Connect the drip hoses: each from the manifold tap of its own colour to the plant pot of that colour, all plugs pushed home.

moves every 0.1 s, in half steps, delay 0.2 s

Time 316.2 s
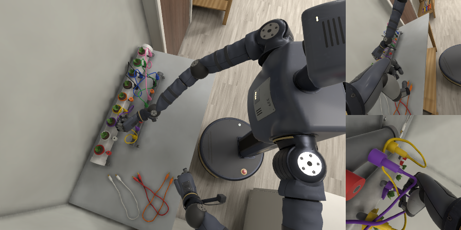C571 R411741324406517529470500405000t517536606i519552608m506544565r491540558l479540553e522699375 L506721248500600500532500405010t518471607i518435608m506457574r490459566l479461560e570648178

R502522504m500501498r499501499
R502526502
R506530504r499501499l500501499
R506534506
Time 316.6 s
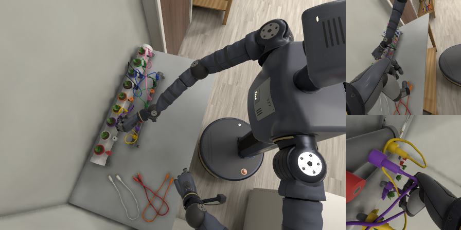C571 R411742323406516529470499405000t516536605i519552608m506545563r490541557l479541552e522699374 L507721248500600500532500405010t518471607i518435608m506457574r490459566l479461560e570648178

R502536508
R498536510
R500534512
R505534514
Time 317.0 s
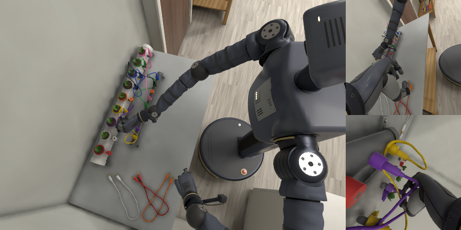C571 R411742323406516529471499404000t515537605i519552608m506545562r490542556l478542551e522698372 L507721248500600500532500405010t518471607i518435608m506457574r490459566l479461560e570648178

R505534514
hold
hold
hold
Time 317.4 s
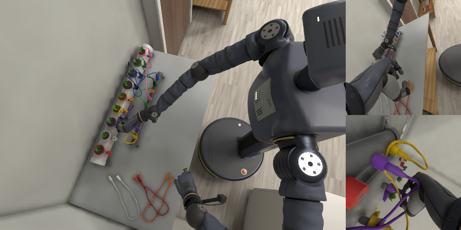C571 R411743323406516529470499404000t515537605i519553608m506545562r490542556l478542551e522699373 L507721248500600500532500405010t518471607i518435608m506457574r490459566l479461560e570648178

R502514506
R500500502r500501500
R500498500t504512494i503487490m500500502r500500501l500499501
Rt503503499i501500497m500499508r500499504l501499503
Rt502496502i499509499r500498508l501497506
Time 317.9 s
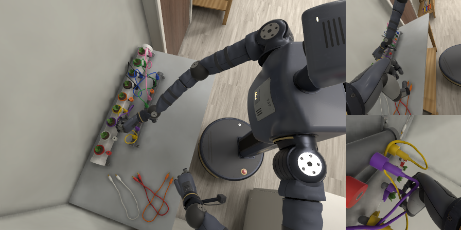C571 R411743323406518529470500405000t516537605i519552608m506545562r490542556l478542551e523699374 L506721248500600500532500405010t518471607i518435608m506457574r490459566l479461560e570648178

R502500500t501494502i498510499r500499505l501498507
Rt501494502i498509500m500500505r500500503
Rt500497501i499503501m500499504r500500502
Rt500499500r500500502l500500501
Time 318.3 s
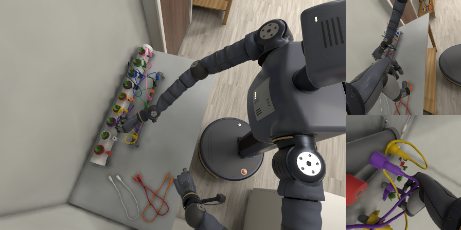C571 R411743323406517529470500405005t517533607i518561607m506544570r490540563l479539558e523699374 L506721248500600500532500405010t518471607i518435608m506457574r490459566l479461560e570648178

R504498498t500501499m500500501r500500502l500500501
R522490493r500500502 L502500500
R544480488
R564458490498492500500
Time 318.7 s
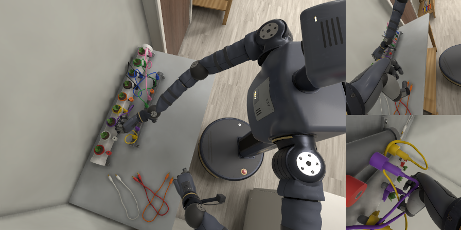C571 R412742322406517529470500405006t517531606i518563608m506543574r490540565l479539559e524700376 L506721248500600500532500405010t518471607i518435608m506457574r490459566l479461560e570648178

R576444495498484498500t500496500i500503499 L500500502
R585456523500482496500
R588480549500482494500i500502500
R588494565500484490500e540474617
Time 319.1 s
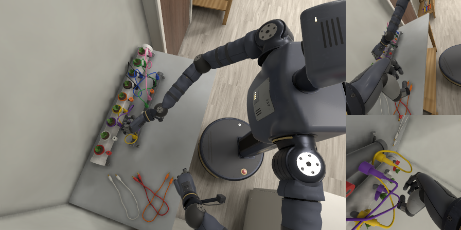C571 R426733320404519522477500403009t518530606i518564608m506543574r490540566l479539560e529702395 L506721248500600500532500405010t518471607i518435608m506457574r490459566l479461560e570648178

R587498569498486488500e542466608
R585502571497490486500
R583506571497494482500
R583506571497496478500
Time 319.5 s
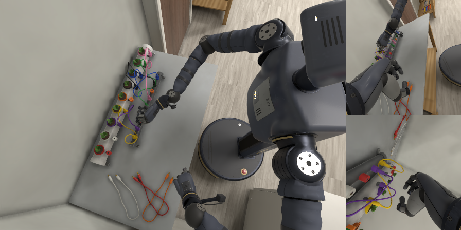C571 R445732334404526511488500401011t518528606i518566608m506543574r490540566l479539560e538696418 L506721248500600500532500405010t518471607i518435608m506457574r490459566l479461560e570647178

R581506573497498476500
R581508573497502474500
R579508573497504472500
R579510571497508470500
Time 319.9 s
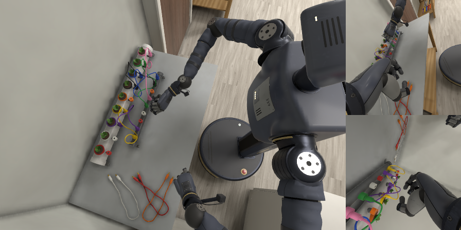C571 R463734348409541508491500400011t518528606i518566608m506543574r490540566l479539560e549685434 L506721248500600500532500405010t518471607i518435608m506457574r490459566l479461560e570647178

R577508571497510468500
R575508569495512466500
R571508567495514464500
R566510562493514464500
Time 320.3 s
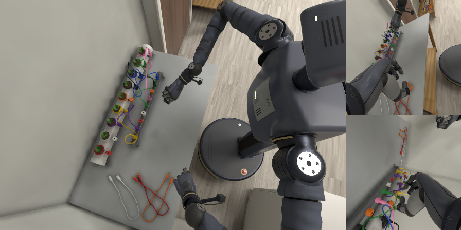C571 R480736364421560512485500401011t518528606i518566608m506543574r490540566l479539560e560673446 L506721248500600500532500405010t518471607i518435608m506457574r490459566l479461560e570647178

R562508558493516466500
R560508556493516466500
R556508552491516468500
R550506546491514472500
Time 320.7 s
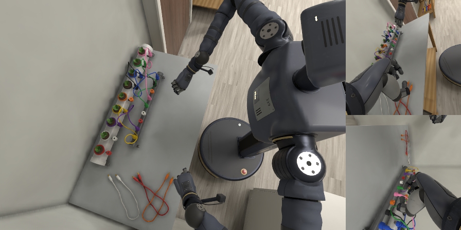C571 R495739377440579516474500403011t518528606i518566608m506543574r490540566l479539560e569661451 L506721248500600500532500405010t518471607i518435608m506457574r490459566l479461560e570647178

R541506538493512478500
R529504529495508486500
R521504519498506490500
R512502510
